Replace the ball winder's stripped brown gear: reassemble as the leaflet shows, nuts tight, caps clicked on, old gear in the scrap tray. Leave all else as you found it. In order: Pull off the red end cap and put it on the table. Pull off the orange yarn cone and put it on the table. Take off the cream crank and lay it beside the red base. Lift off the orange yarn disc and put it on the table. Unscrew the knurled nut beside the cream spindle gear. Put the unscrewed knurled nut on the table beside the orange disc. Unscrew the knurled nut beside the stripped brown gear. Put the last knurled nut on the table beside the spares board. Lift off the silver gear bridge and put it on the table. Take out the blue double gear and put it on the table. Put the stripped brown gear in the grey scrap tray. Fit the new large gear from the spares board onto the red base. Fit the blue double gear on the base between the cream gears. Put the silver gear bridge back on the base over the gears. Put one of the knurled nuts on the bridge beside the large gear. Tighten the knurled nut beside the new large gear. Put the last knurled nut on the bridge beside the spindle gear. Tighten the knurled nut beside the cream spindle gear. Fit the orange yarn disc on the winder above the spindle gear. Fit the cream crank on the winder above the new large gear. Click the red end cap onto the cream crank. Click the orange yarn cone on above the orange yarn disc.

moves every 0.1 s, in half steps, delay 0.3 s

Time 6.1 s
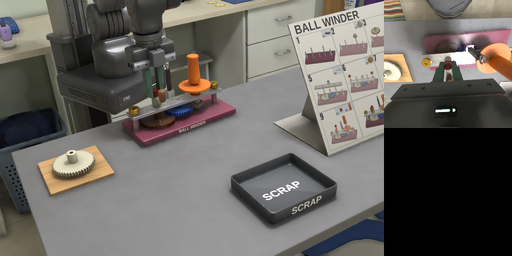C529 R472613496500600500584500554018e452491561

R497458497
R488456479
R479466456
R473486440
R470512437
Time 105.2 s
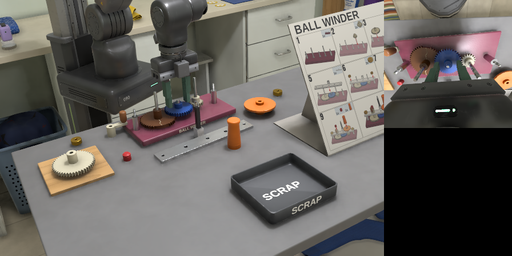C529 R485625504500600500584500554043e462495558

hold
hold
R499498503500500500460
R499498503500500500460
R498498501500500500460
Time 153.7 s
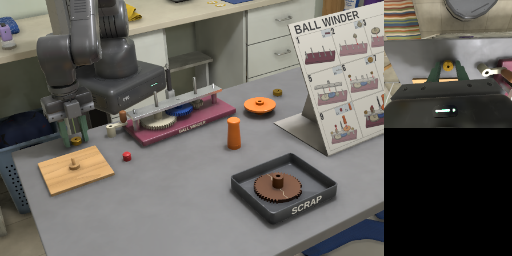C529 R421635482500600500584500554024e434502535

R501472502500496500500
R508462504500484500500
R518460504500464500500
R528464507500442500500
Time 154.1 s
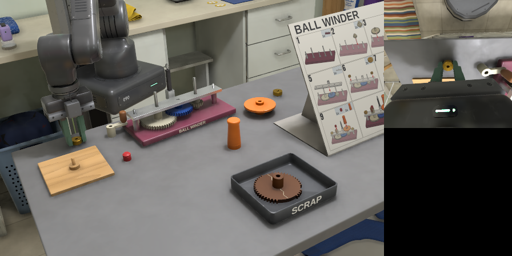C529 R421633482500600500584500555024e434500537

R537466508500424500500
R542470510500414500500
R544470509500410500500
R542470510500410500500
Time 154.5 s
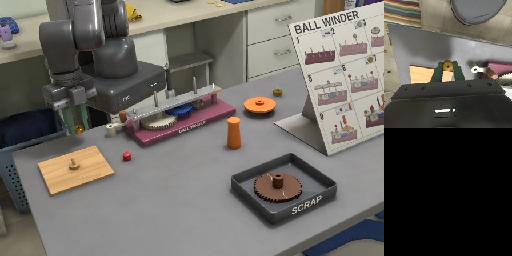C529 R426626482500600500561500579024e436497544

R542470510500410500500
R542470510500410500500
R544470509500410500500
R544470509500408500500
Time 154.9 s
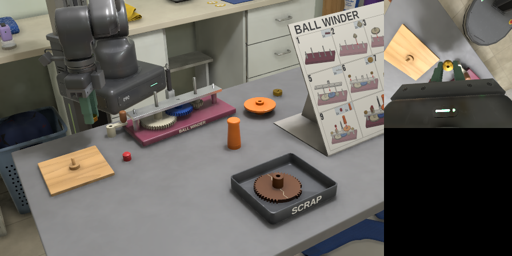C529 R435619484500600500497500600024e440494549

R544470509500408500500
R542470510500410500500
R542470510500410500500
R541472508502412499500
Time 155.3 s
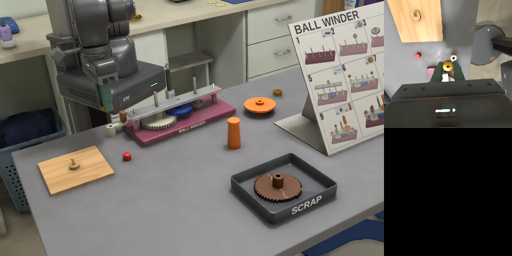C529 R445613485499600500433500574024e442492555

R540474509500418500500
R531484508500432500500
R522502507500452500500
R512518504499472498500
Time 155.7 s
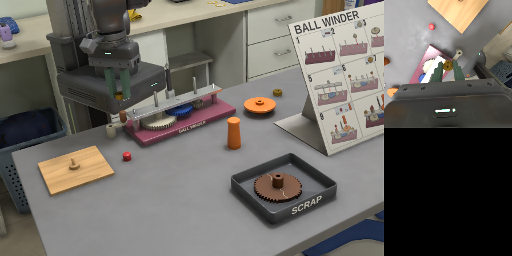C529 R454607487499600500401499516024e445490559

R505524502499488498500
R501520502
R501514502500500500500
hold
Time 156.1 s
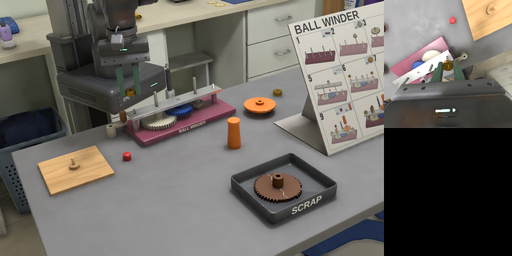C529 R459608487500600499401500484024e446491558

R500502504
hold
hold
hold
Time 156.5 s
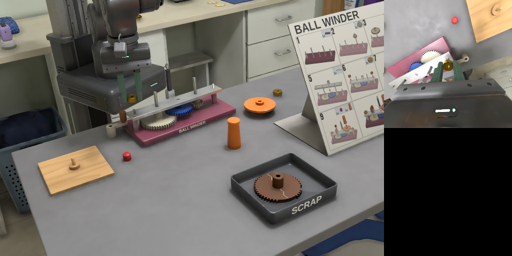C529 R459611487500600500401500484024e447491557

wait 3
R501504502
R501512502
R501518502
R499520503500500500500
R499518503
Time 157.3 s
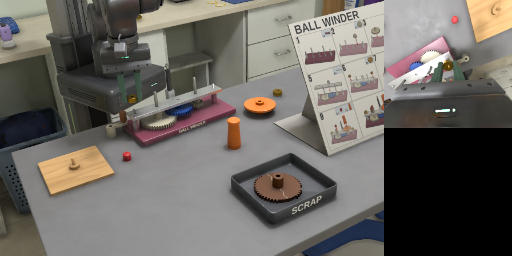C529 R459612488500600500401500484024e447492556

R499516503
R501512502
R501508502
hold
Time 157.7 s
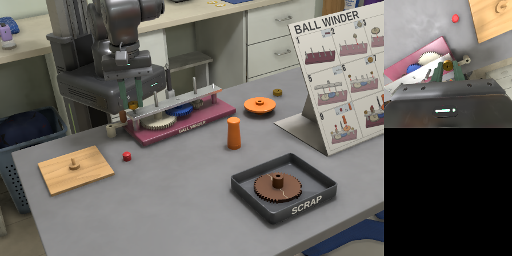C529 R459617488500600500401500484024e449493553

hold
hold
R500498500500546500500
R500498500500592500500
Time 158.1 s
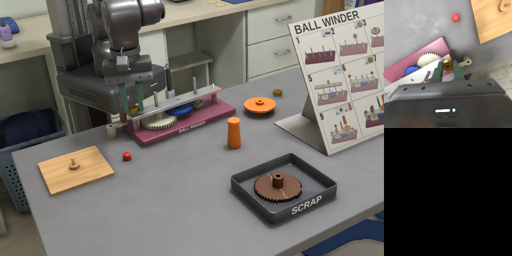C529 R459619488500600500401500484024e449494552

R500498500500608500500
R500498500500610500500
R500498500500610500500
R500498500500610500500
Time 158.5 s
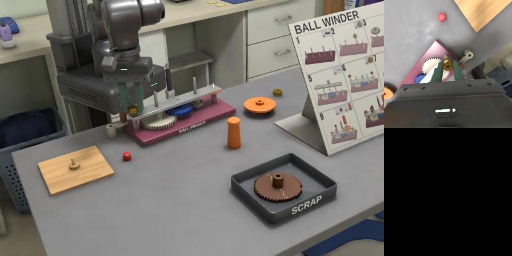C529 R459619488500600500407500537024e449494552

R500498500500610500500
R500498500500610500500
R500498500500610500500
R500498500500610500500
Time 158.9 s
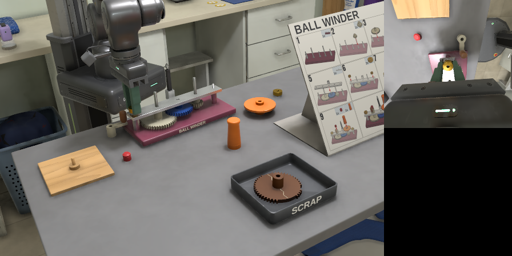C529 R459619488500600500475500597024e449494552

R500498500500610500500
R500498500500610500500
R500498500500610500500
R500498500498610501500
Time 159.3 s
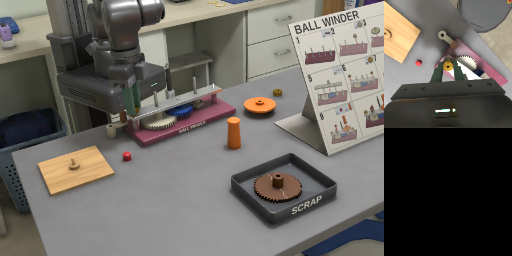C529 R459619488500600500555500583024e449494552

R500498500498610501500
R500498500500610500500
R500498500500610500500
R500498500498610501500
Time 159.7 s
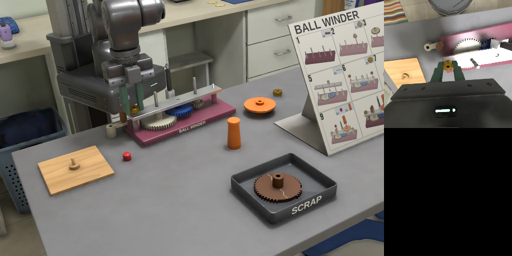C529 R459619488500600500597500526024e449494552

R500498500498610501500
R500498500500610500500
R500498500500610500500
R500498500498610501500
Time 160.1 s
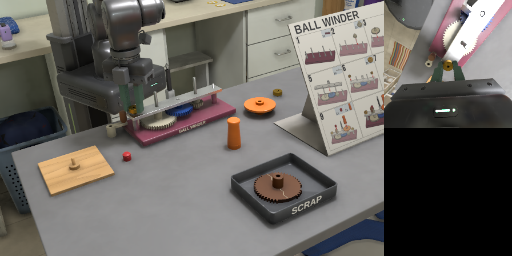C529 R459619488500600500578500437024e449494552

R500498500498608501500
R500498500500608500500
R500498500500610500500
R500498500500610500500
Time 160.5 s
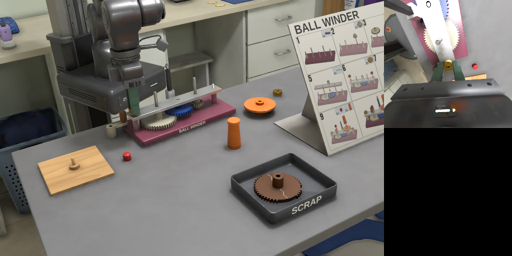C529 R459619488500600500516500401024e449494552

R500498500500608500500
R500498500500600500500
R500498500498562501500
R500498500498522501500
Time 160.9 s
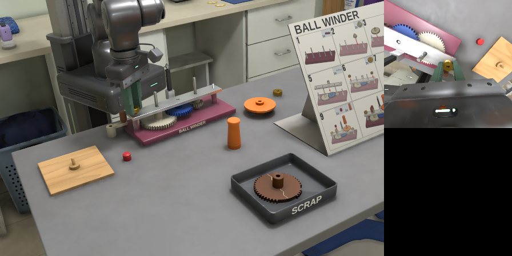C529 R459619488500600500431500428024e449494552

hold
hold
R500498500500500500510
R500498500500500500509
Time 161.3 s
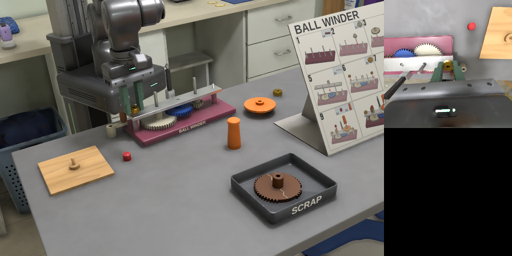C529 R459619488500600500418500442024e449494552

hold
hold
hold
hold
R499500503500490500500
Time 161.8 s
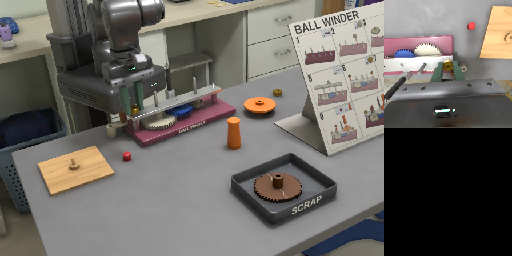C529 R459619488500600500418500443032e449494552

R499500503500452500500
R499498503498412501500
R500498504498392501500
R500498504500390500500
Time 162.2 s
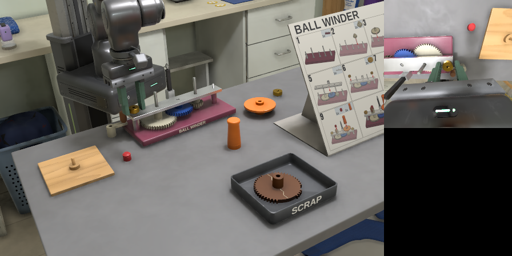C529 R459619487500600500428500430033e449494552

R501498502500390500500
R500498500500390500500
R499500503500390500500
R499500503500388500500
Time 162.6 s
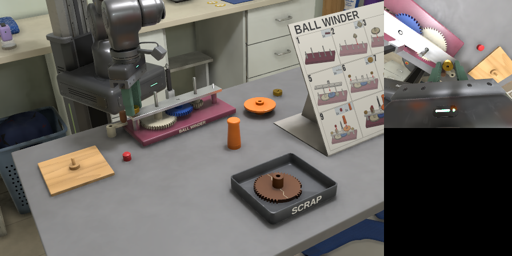C529 R459619488500600500492500400033e449494552

R501498502500388500500
R501498502500390500500
R499498503500390500500
R499498503500390500500
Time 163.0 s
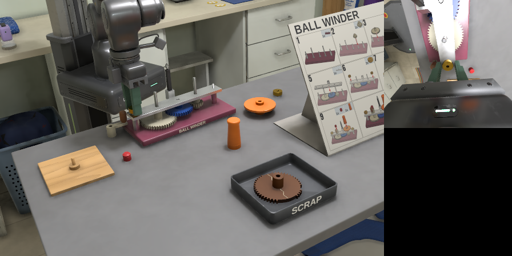C529 R459619487500600500570500428033e449494552

R499498503500390500500
R501500502501390502500
R501500502498390501500
R501498502500388500500
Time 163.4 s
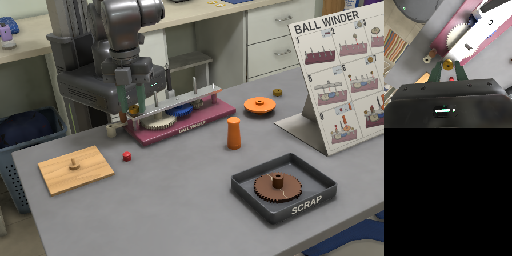C529 R459619487500600500600500504033e449494552

R499498503500388500500
R499498503500390500500
R499498503500390500500
R499498503498390501500
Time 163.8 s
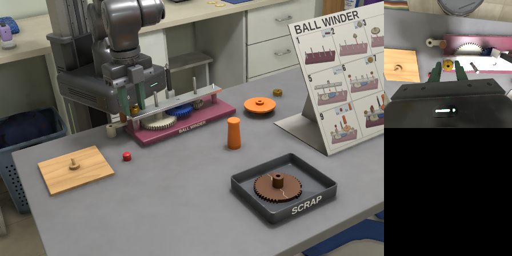C529 R459619487500600500554500584033e449494552

R499500503498390501500
R501498502500390500500
R501498502500390500500
R499500503500390500500
